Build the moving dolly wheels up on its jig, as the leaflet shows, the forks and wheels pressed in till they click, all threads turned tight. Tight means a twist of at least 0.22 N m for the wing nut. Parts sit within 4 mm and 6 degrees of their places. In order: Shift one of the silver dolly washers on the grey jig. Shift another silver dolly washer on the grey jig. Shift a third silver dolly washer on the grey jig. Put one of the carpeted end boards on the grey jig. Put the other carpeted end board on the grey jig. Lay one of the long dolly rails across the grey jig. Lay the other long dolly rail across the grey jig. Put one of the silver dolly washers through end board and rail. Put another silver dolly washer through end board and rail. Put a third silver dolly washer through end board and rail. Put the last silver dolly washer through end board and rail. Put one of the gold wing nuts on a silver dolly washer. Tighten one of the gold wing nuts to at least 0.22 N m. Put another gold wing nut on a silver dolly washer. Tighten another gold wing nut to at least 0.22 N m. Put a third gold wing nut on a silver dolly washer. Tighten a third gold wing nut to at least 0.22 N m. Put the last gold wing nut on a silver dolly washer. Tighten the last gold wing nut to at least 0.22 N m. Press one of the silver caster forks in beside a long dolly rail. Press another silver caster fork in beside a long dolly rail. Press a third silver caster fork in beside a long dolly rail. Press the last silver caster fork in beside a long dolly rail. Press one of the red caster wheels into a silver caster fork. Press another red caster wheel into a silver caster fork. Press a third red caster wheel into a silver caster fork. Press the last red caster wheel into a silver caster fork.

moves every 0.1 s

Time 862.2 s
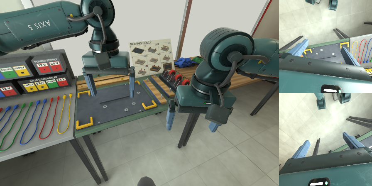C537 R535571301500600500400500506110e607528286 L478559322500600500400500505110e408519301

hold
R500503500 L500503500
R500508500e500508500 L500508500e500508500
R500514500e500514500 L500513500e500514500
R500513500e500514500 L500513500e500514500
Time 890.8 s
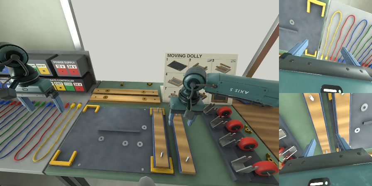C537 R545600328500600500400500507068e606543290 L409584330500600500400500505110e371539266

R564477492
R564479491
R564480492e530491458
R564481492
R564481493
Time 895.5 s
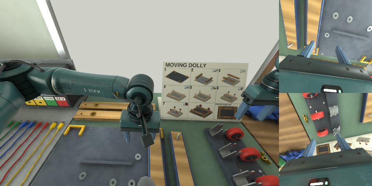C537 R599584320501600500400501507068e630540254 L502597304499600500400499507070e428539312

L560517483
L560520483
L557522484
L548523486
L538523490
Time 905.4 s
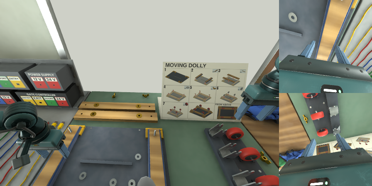C537 R599584320501600500400501507068e630540254 L423613302500600500400500497065e366545254

L532482539499466500500e517498553
L541487548500460500500e526497563
L545493553500457500500
L545498553500457500500
L544502552500459500500
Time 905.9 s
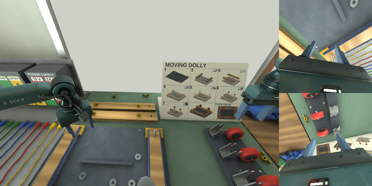C537 R599584320501600500400501507068e630540254 L442607325500600498425499434065e381545284

L545506552501458500500
L544511552501457500500
L541515549501460500500
L534518542501466500500
L525518531501476500500
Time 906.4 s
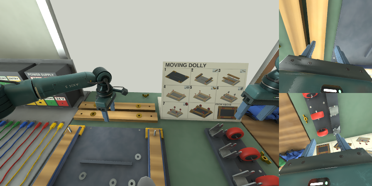C537 R599584320501600500400501507068e630540253 L464613351500600499485499401065e406549304

L514516518
L505510508501497500500
L501505503
hold
hold
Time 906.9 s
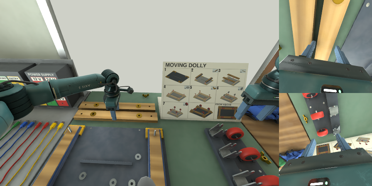C537 R599584320501600500400501507068e630540254 L468617356500600499495499400065e412552307

L499500500
hold
hold
hold
L500507500
L499514501
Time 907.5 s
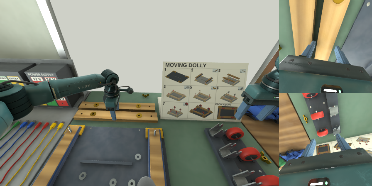C537 R599584320501600500400501507068e630540254 L468618356500600500495500400065e412552307

L499514501501501500500
L500509501
hold
L500502499
hold
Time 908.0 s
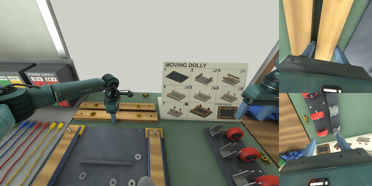C537 R599584320501600500400501507068e630540254 L467622356500600500494500400065e412554307

L500500500500500500460
L500500500500500500460
L500500500500500500460
L500500500500500500490
L500496500500500500490
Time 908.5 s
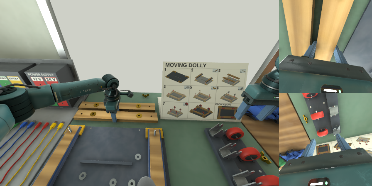C537 R599584320501600500400501507068e630540254 L467623356500600500494500400056e412554307

L500489500500500500490
L500482500
L501480500
L501483500
L500490500
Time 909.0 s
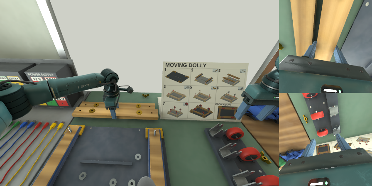C537 R599584320501600500400501507068e630540253 L468616356500600500494500400056e412551307

hold
hold
hold
L500491494
L500482486e491489497
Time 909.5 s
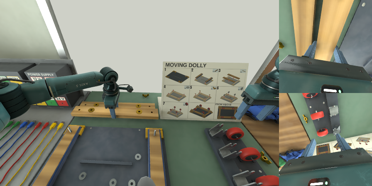C537 R599584320501600499400501507068e630540253 L467613354500600501494501400056e411550306

L501475473e483485493
L501475462499500500500e480485491
L501479455
L501484454
L501493458
